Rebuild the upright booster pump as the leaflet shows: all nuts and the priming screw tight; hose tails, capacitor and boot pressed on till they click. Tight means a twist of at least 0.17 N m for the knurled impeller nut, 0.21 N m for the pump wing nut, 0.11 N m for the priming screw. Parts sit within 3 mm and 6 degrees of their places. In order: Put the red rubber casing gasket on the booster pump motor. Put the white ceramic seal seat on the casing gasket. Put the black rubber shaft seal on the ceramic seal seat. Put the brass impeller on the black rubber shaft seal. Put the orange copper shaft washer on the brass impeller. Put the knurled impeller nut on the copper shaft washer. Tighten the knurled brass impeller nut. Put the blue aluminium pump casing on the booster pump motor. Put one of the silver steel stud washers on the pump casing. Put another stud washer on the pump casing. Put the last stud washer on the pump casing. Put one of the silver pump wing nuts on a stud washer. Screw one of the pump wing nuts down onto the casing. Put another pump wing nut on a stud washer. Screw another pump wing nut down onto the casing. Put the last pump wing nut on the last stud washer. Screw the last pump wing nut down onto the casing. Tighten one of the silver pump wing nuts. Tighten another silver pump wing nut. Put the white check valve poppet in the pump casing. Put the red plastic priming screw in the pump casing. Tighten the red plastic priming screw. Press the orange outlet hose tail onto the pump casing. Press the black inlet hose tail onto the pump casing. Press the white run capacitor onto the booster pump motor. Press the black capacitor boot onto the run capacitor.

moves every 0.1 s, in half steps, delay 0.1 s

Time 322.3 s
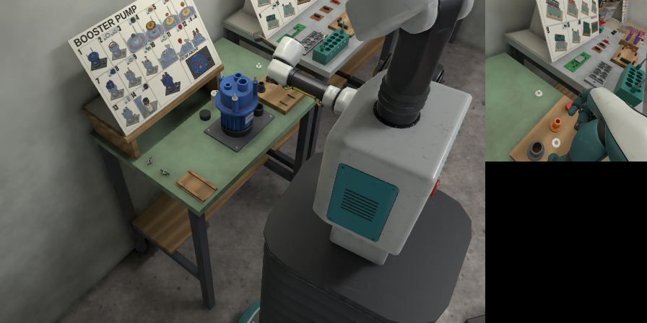C551 R524758557469594513540500592039t515507621i516578611m506544575r491540566l479539559e580713464

Rt501511491i501495499
Rt501510497i501495500
Rt500503499i501496499m500500499
Rt499496500i500499500m500500499
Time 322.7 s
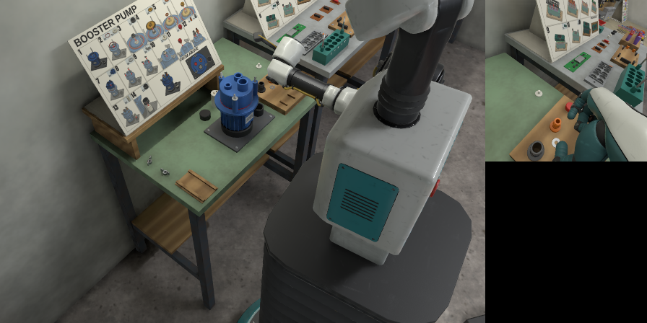C551 R524758557469594513540500592021t517521606i517570607m506544575r491540566l479539559e580713464

Rt500501500i499500500m499500500
Rm500500501
hold
Rt500503499i500497499m501500500
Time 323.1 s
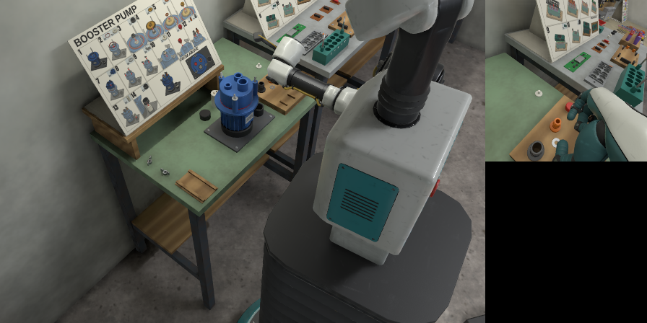C551 R524758557469594513540500592019t517522607i517568607m506543574r491540566l479539559e580713464

Rt501510497i502489496m500500497r500501498l500500498
R499502497t500501500i500499500m499500500r499500500l501500500
R498516499t500499501i499504502m500500501l500500501
R498532499r500500501l500500501
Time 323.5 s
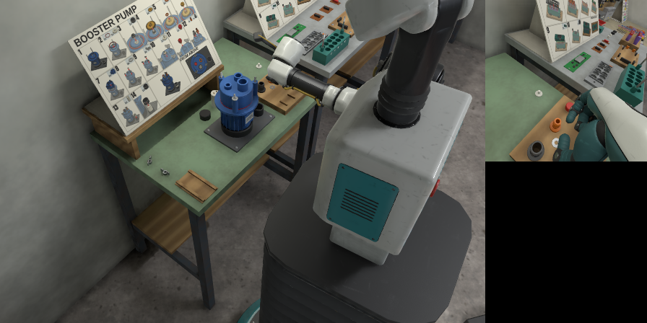C551 R524758557469594513540500592008t517529605i518562605m506543573r490540565l479539559e580713464

R498542499
R499544497502500501500
R499538497
R499528497
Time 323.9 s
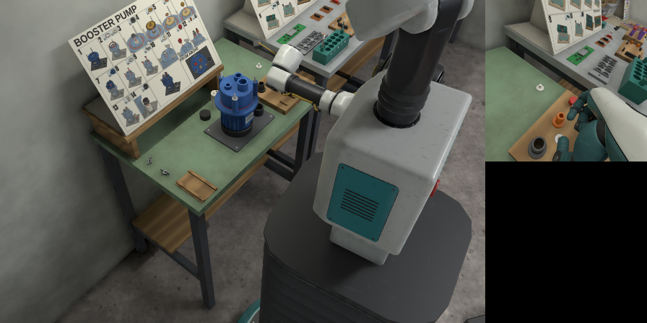C551 R524765557469594513540500592015t517526606i517568608m507543574r490540566l478539560e577714462

hold
R499504497
hold
hold
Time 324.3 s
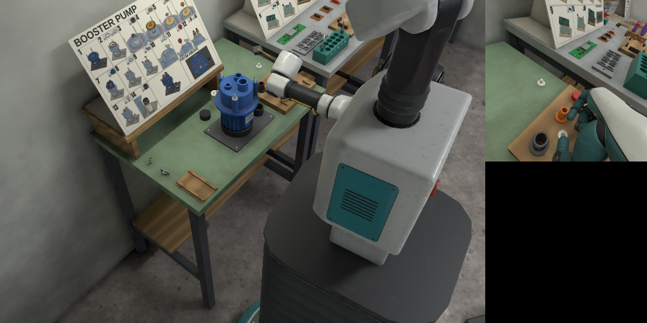C551 R524770557469594514540500592015t517526606i517568608m507543574r490540566l479539560e575714461

hold
R501506498
R501520498
R502530496
R501524498
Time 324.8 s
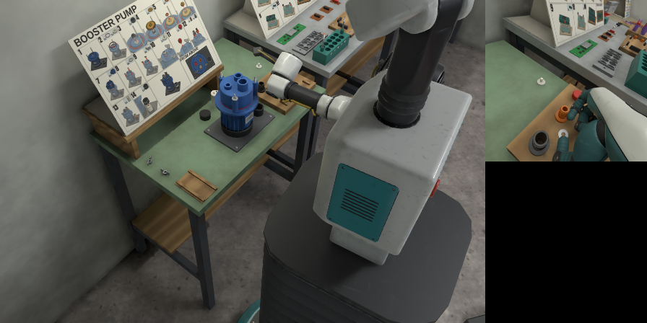C551 R524772557469594514540500592015t517526606i517568608m507543574r490540566l479539560e574714461

R499508497
R499496497
hold
hold
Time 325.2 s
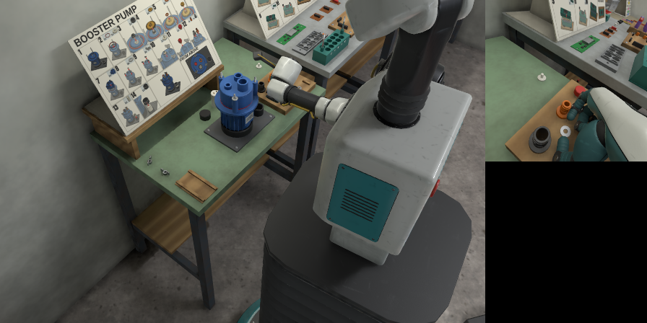C551 R524775557469594514540500592015t517526606i517568608m507543574r490540566l479539560e573715461

hold
hold
R501498498i500500499
hold
R499498497
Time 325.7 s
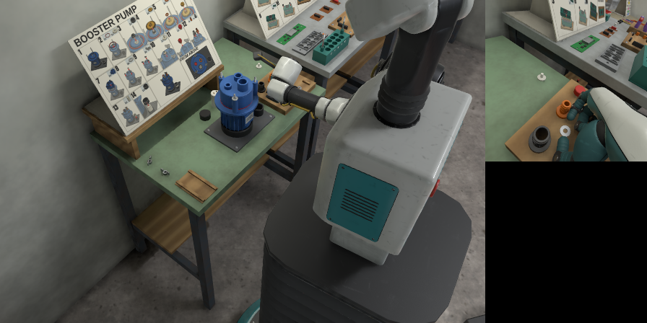C551 R524775557469594514540500592015t517526606i517568607m507543574r490540566l479539560e573715461

R499498497
Ri500500501
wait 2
Rt500505500i500495500
hold
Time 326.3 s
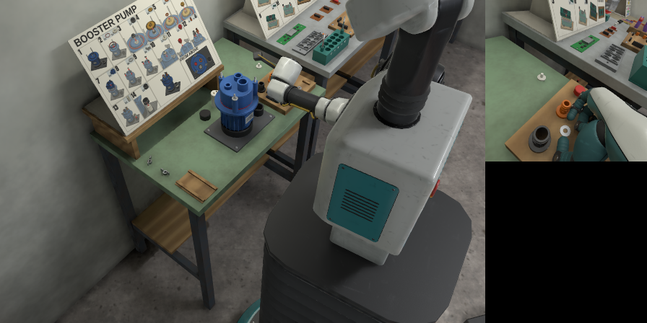C551 R524775557469594514540500592015t517526606i517568608m507543574r490540566l479539560e573715461

Ri501495500
Ri500496500
Rt500501500i500497500
Rt500502500
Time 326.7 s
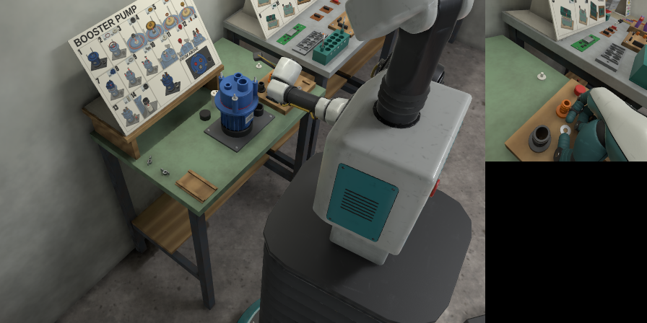C551 R524776557469594514540500592007t517531606i518562608m507543574r490540566l479539560e573715461

Rt501500500
Rt501501499i501497499m500500498r500500499l500500499
Rt501500500i500499500m499500500r499500500l501500500
Rt500502499i500498499m500500499r500500499l500500499
R501498498t500501501i500501501m500500501r500500501l500500501
hold
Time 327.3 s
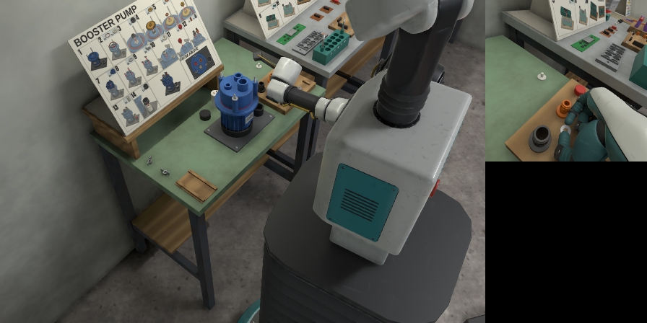C551 R524776557469594514540500592003t518533606i518559607m506543573r490540565l479539559e573715461

hold
R499498497
Ri499501500
hold
hold
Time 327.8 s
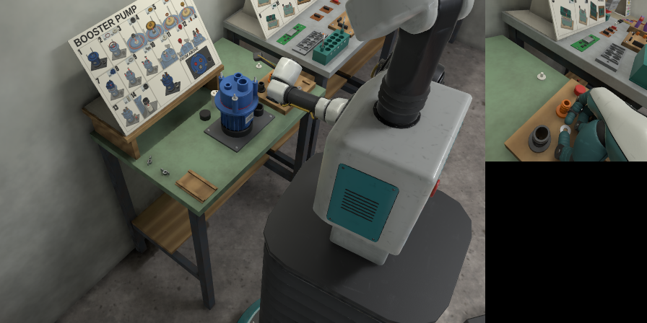C551 R524776557469594514540500592004t518533607i518560608m506543574r490540566l478539560e573715461

R499490497
R499484497t499500499
hold
hold
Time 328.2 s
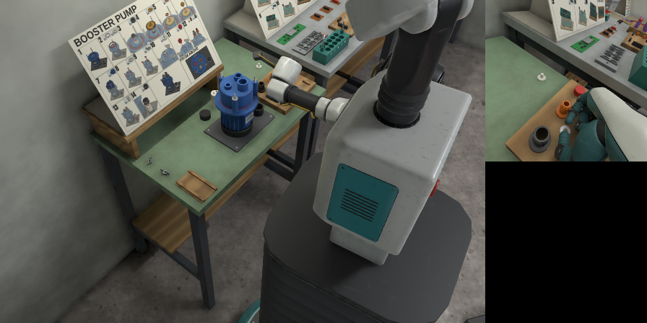C551 R524775557469594514540500592004t518533606i518561608m506543574r490540566l478539560e573715461

hold
hold
hold
R500494500
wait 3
Rt500504501i500495500
R500496496
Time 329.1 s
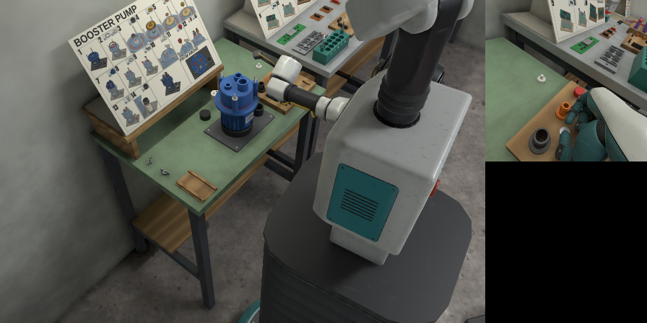C551 R524774558469594514540500592004t517533606i518561608m506543574r490540566l478539560e573715461

R500498496i501495500
Rt501502500i501495500
R499500497t500502500i500495500
R499500497i500496499
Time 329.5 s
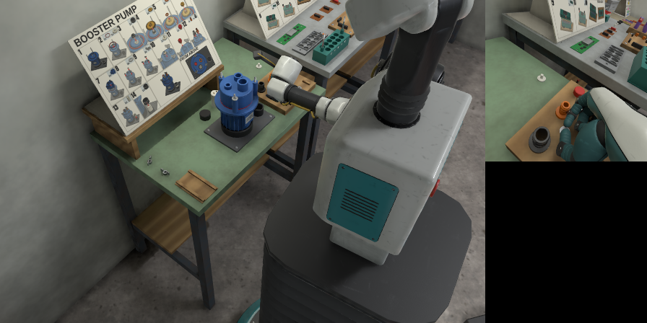C551 R524774557469594514540500592000t517537607i519555608m506543574r490540566l478539560e573715461

R499502497t500504499
R501502498t500505499
R501502498t500501499i500498499l501500499
R501502498t501501498i501497498m500500498r500500498l501500498
